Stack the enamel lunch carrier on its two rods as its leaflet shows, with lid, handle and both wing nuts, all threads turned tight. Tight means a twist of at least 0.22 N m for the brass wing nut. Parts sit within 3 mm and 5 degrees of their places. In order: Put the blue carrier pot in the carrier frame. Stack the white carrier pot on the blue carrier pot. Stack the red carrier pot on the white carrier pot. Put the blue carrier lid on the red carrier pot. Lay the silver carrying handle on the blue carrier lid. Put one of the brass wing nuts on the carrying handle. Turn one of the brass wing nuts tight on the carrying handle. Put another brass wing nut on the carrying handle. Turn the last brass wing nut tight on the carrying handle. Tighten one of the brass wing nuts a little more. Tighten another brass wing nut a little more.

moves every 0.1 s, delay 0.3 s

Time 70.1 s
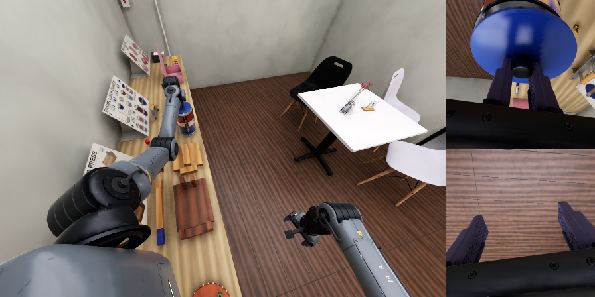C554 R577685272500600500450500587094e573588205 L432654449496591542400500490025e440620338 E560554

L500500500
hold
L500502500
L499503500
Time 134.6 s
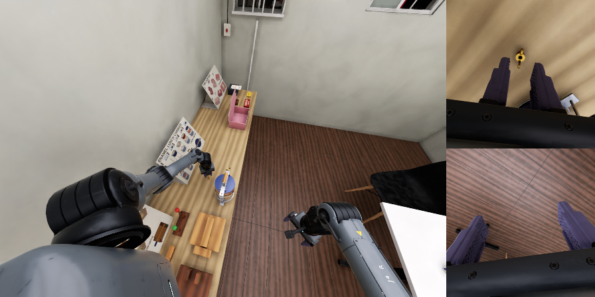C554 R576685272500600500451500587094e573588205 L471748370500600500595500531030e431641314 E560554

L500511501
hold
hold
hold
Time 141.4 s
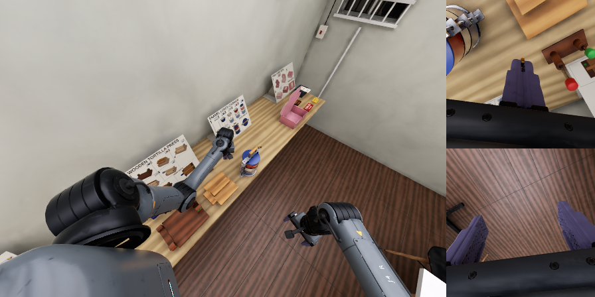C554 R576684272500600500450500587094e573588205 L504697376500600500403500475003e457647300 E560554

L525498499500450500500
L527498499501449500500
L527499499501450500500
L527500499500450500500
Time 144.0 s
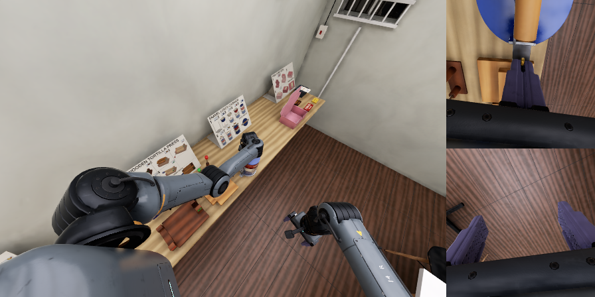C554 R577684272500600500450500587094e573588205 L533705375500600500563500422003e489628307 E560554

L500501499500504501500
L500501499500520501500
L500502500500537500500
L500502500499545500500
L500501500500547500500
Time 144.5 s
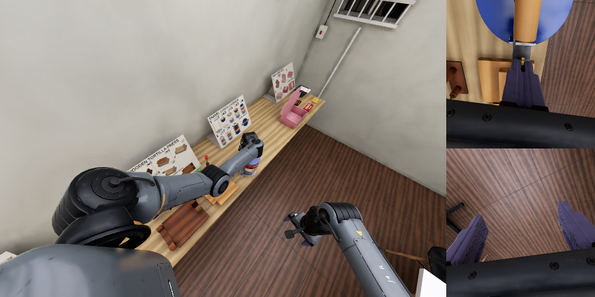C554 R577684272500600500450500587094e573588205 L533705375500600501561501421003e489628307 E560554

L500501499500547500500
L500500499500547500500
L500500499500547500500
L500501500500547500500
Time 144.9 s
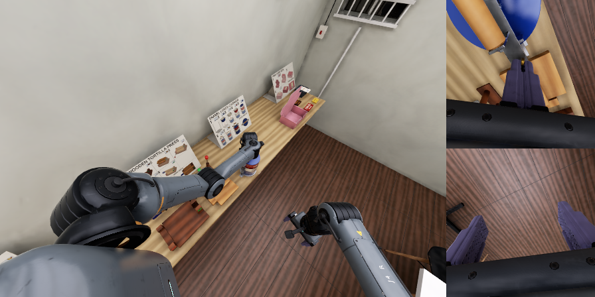C554 R576684272500600500450500587094e573588205 L533705375500600500503500400003e484632306 E560554

L500501500500547500500
L500502500500547501500
L500502500500546500500
L500502500500546500500
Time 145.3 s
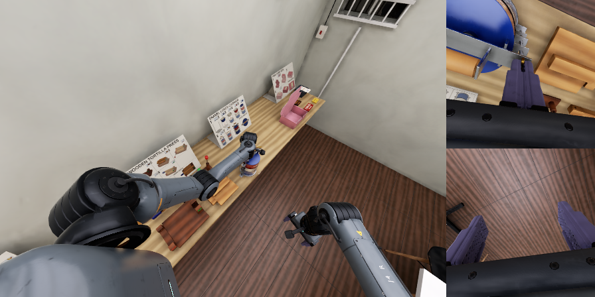C554 R576684272500600500450500587094e573588205 L533705375501600500430501429003e477636306 E560554

L500502500500546500500
L500502499500547500500
L500502499500547500500
L500501500500546500500
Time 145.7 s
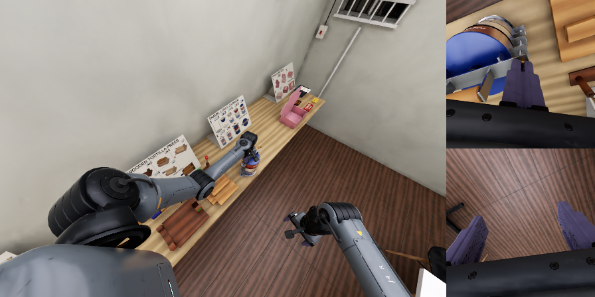C554 R576684272500600500450500587094e573588205 L533705375500600500402500483003e475637307 E560554

L500502500500546500500
L500502500500547500500
L500502500500546500500
L500501500500546500500
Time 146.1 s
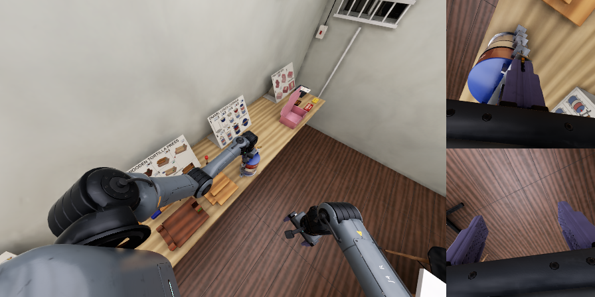C554 R576684272500600500450500587094e573588205 L533705375500600500414500551003e473637309 E560554

L500501500500547500500
L499501500500546500500
L499501500500546500500
L500501500500546500500
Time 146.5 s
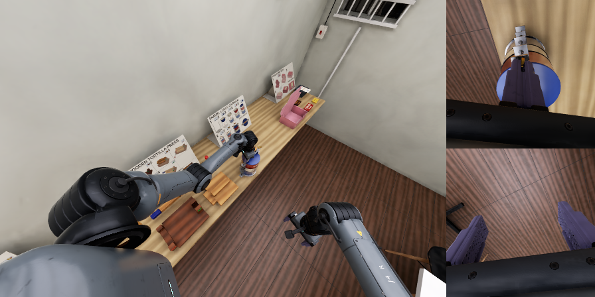C554 R576684272500600500450500587094e573588205 L533705375500600500469500595003e472635314 E560554

L500502500500546500500
L500502500500546500500
L499502500500546500500
L499502500500546500500
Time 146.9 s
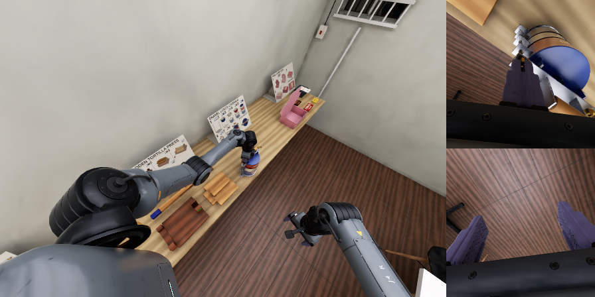C554 R577684272500600500450500587094e573588205 L533705375500600500538500592003e471630320 E560554

L499502500500546500500
L499502500500546500500
L499502500500546500500
L499502500500546500500
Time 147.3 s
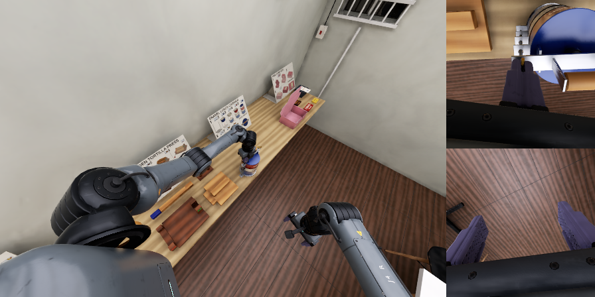C554 R577684272500600500450500587094e573588205 L533705375500600500589500545003e472624326 E560554

L499501500500546501500
L499501501500546501500
L499501501500546500500
L499501501500546500500
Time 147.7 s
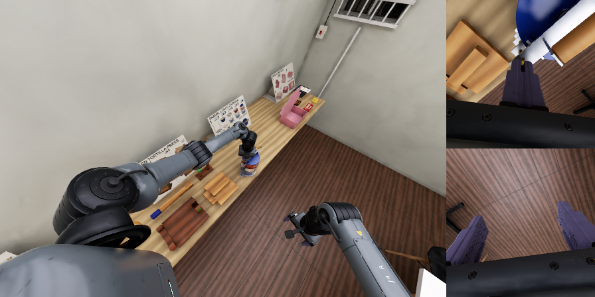C554 R577684272500600500450500587094e573588205 L533705375500600500594500467003e473618331 E560554

L499501501500540500500
L499501501501523500500
hold
hold
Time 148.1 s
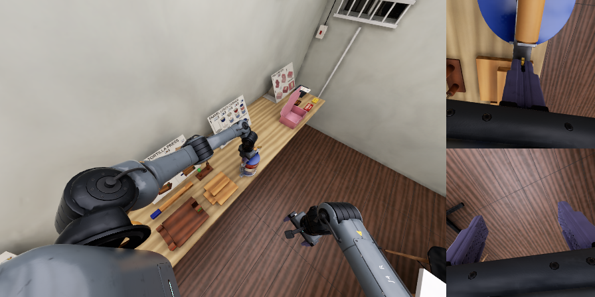C554 R577684272500600500450500587094e573588205 L533705375500600500558500418003e474615333 E560554

L499500500500500500500
hold
hold
hold
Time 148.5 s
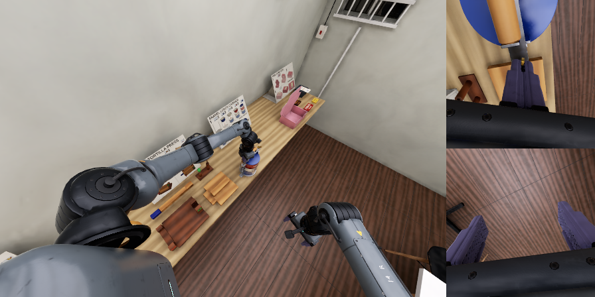C554 R577684272500600500450500587094e573588205 L533705375500600500539500408003e474614333 E560554

hold
L500500500500499500536
hold
hold
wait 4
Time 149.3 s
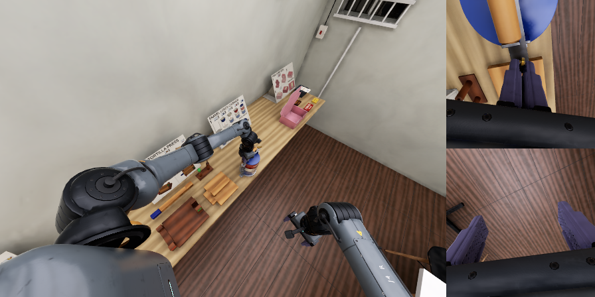C554 R577684272500600500450500587094e573588205 L533705375500600500539500408014e474614333 E560554

L500500500
L500500500500486500500
L500500501500462500500
L500500501500447500500
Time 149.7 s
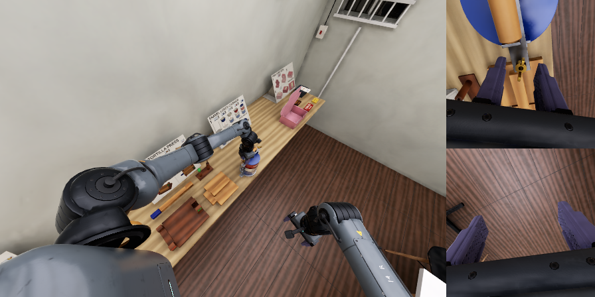C554 R577684272500600500450500587094e573588205 L533705375500600500540500408039e474615333 E560554

L500500500500442500500
L500500500500441500500
L500500500500441501500e497513491
L500500500500441500500
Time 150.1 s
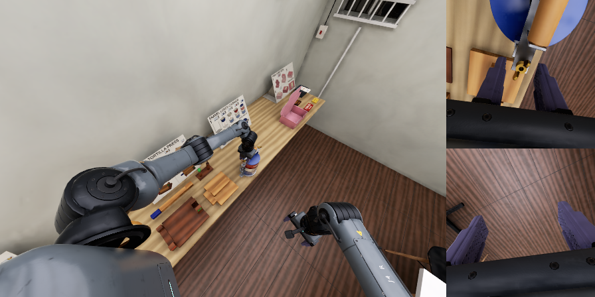C554 R576684272500600500450500587094e573588205 L533705375500600500584500446039e474616332 E560554

L500501499500441500500
L500500500501442500500
L501500500501442500500
L500501500500442500500
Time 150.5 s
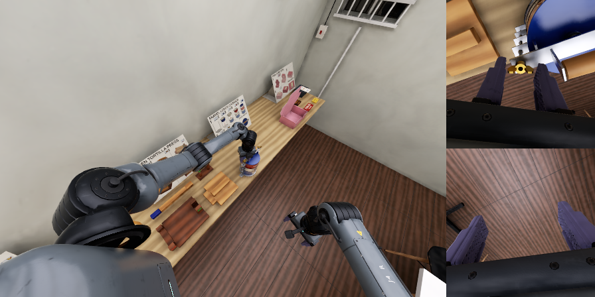C554 R577684272500600500451500587094e573588205 L533705375500600499594500534039e472621329 E560554

L500500500500442500500
L500500500500442500500
L500500499500442500500
L500500500500442500500
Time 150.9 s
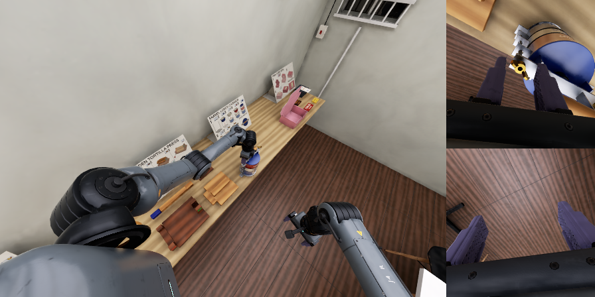C554 R577684272500600500450500587094e573588205 L533705375500600500522500598039e471629322 E560554

L500500500500442500500
L500500500500442501500
L500500500501442501500
L501500500501442500500
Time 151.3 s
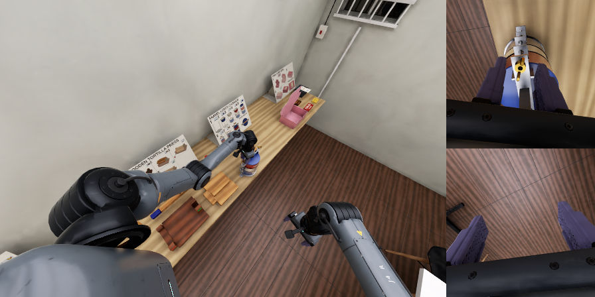C554 R577684272500600500450500587094e573588205 L533705375501600499446501584039e472634316 E560554

L501501500501442500500
L500500500500442500500
L500499500500442500500
L500500500501442501500
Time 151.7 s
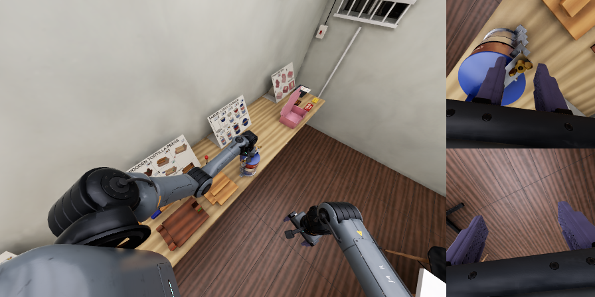C554 R576684272500600500450500587094e573588205 L533705375500600500400500499039e473637309 E560554

L500500500501442501500
L500500501500442500500
L500500501500442500500
L500500500500442501461
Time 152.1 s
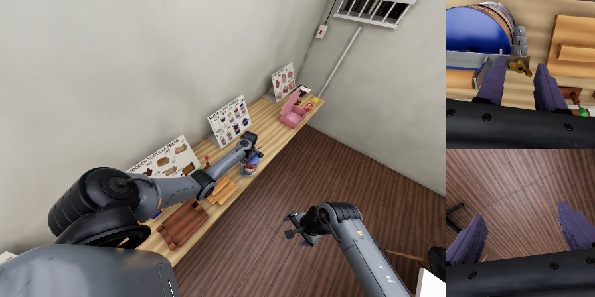C554 R576684272500600500450500587094e573588205 L533705375500600500430500429039e476637307 E560554

L500500500501442501500
L500499500501455501500
L500500499500479500500
L500500500500509500500
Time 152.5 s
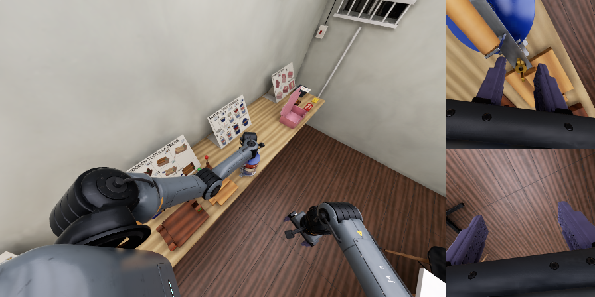C554 R577684272500600500450500587094e573588205 L533705376500600500523500403032e484632307 E560554

L499500500500538501500
L499500500500554500500
L499500500500559500500
L500500500500560501500
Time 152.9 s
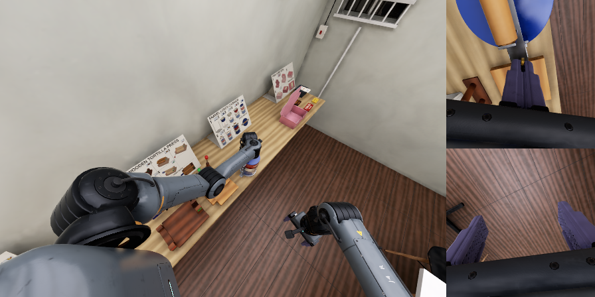C554 R577684272500600500450500587094e573588205 L533705375500600500526500403003e485631307 E560554

L500500501500559500500
L500500501500559500500
L500500501500560500500
L500500501500560500500
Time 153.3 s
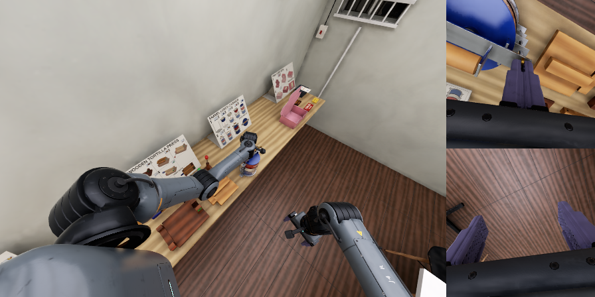C554 R576684272500600500450500587094e574588205 L533705375500600500442500419003e479636306 E560554

L500500501500560500500
L500500501500560500500e492498510
L500500501500560500500
L500500501500560500500
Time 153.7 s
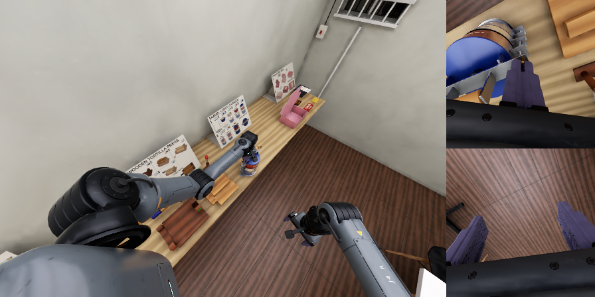C554 R576684272500600500450500587094e574588205 L533705375500600500400500495003e474637308 E560554

L500500501500559500500
L500500501500559500500
L500500501500560500500
L500500501500560500500
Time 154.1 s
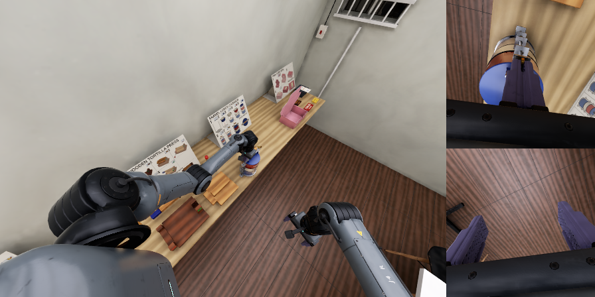C554 R576684272500600500450500587094e574588205 L533705375500600500434500575003e472636312 E560554

L500500501500560500500
L500500501500559500500
L500500501500559500500
L500500500500560500500
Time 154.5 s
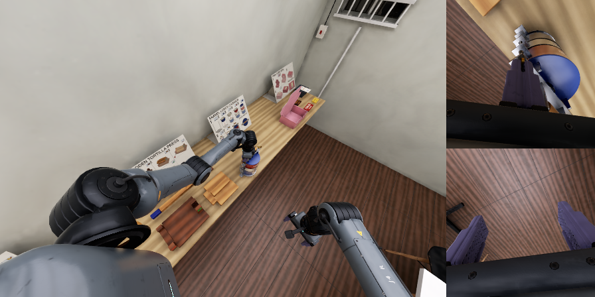C554 R576684272500600500450500587094e574588205 L533705375500600500517500598003e471631319 E560554

L500500500500560500500
L500500500500560500500
L500500501500559500500
L500500501500558500500
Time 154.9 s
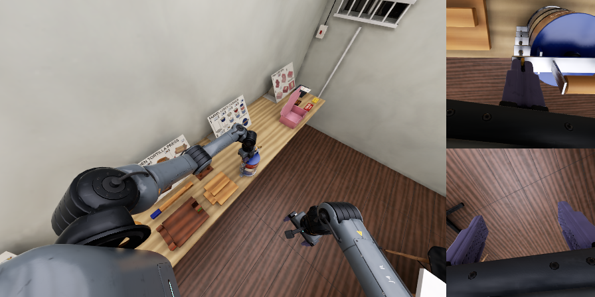C554 R576684272500600500450500587094e574588205 L533705375500600500588500548003e472624327 E560554

L500500501500559500500
L499500501500559500536
L499500501500559500500
L499500501500545501500
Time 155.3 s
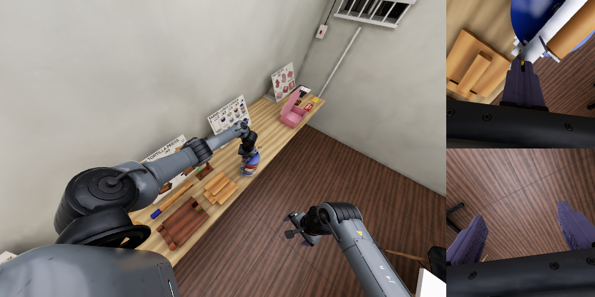C554 R576684272500600500450500587094e574588205 L533705375500600500592500461003e473618332 E560554

L499500501500521501500
hold
L500500500500501500500
hold
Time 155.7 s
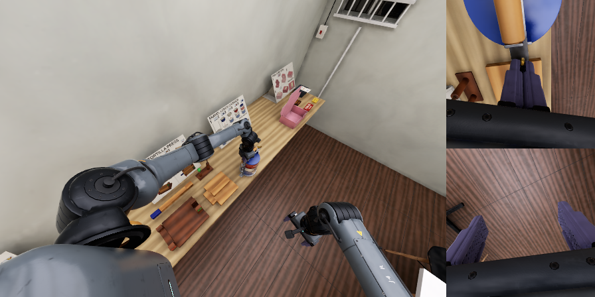C554 R577684272500600500450500587094e573588205 L533705375500600500541500409020e475613334 E560554

hold
hold
L500501499500475500500
L500501499500450500500e495511494
L500500499500441500500
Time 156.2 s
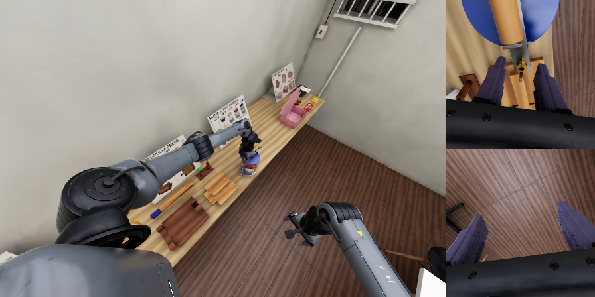C554 R576684272500600500450500587094e573588205 L533705375500600500540500408039e475613334 E560554

L500500500500441500500
L500500501501442500500
L500501499501442500500
L501500499500441500500
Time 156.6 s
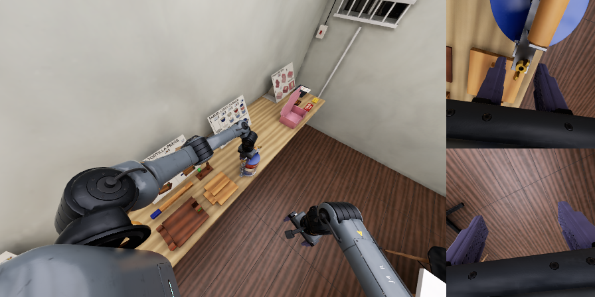C554 R576684272500600500451500587094e574588205 L533705375499600500585500447039e474617332 E560554

L500500500500441500500e497514488
L500500500500442500500
L499501499500442500500
L501500500501442500500
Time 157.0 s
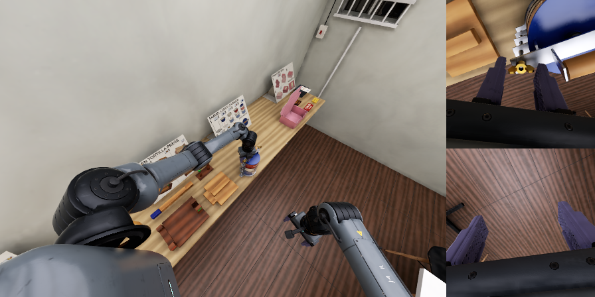C554 R576684272500600500450500587094e573588205 L533705375500600500594500533039e473621329 E560554

L501500500501442500500
L500500500500442500500
L500500500500442500500
L500500500500442500500
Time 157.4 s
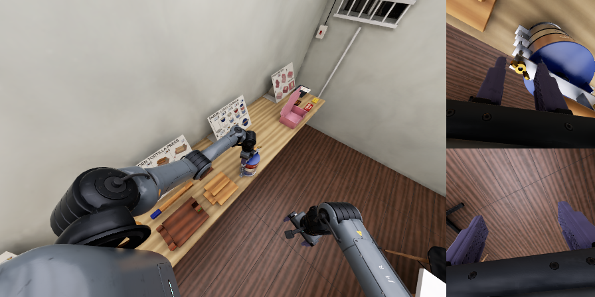C554 R576685272500600500450500587094e573588205 L533705375500600500522500598039e471630321 E560554

L500501500501442500500
L500500500501442501500
L500500500500442500500
L501500500500442500500
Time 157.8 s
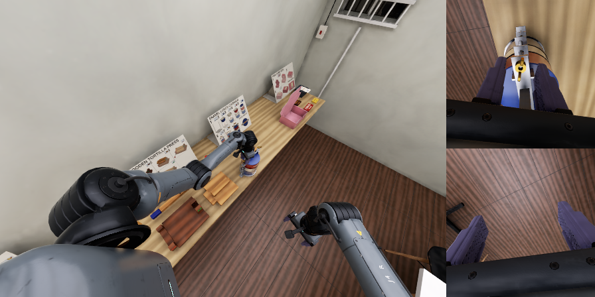C554 R577684272500600500450500587094e573588205 L533705375501600499437501578039e472635313 E560554

L500500500501442501500
L501500500501442501500
L500500500501442500500
L500500500501442500500
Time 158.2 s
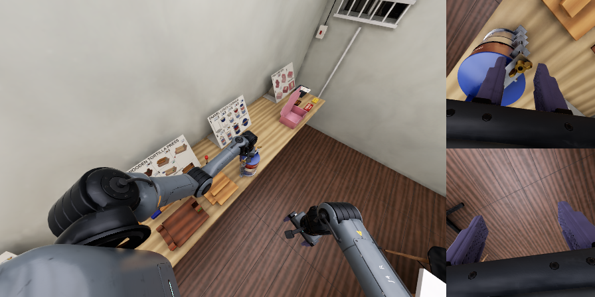C554 R576684272500600500450500587094e573588205 L533705375500600499400500499039e474637308 E560554

L500500500500442500500
L500500501500442500500
L500500500500442500461
L500500500500442501500
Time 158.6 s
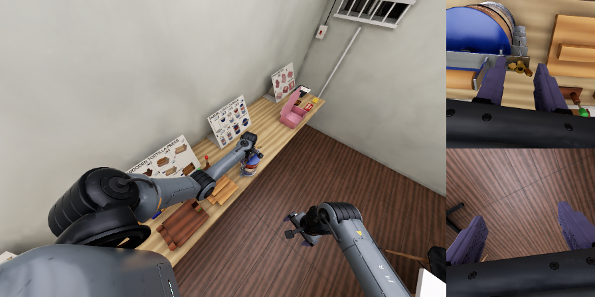C554 R576685272500600500450500587094e573588205 L533705375500600500438500422039e478636306 E560554

L500500500500446501500e515489502
L500499500501466501500
L499500499500493501500
L500500500500524500500
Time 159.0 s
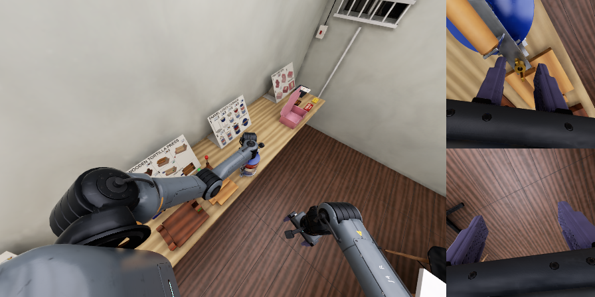C554 R577685272500600500450500587094e573588205 L533705375500600500522500402032e485632307 E560554

L500500500500548500500
L500500500500557500500
L500500500500559500500
L500500500500560500500
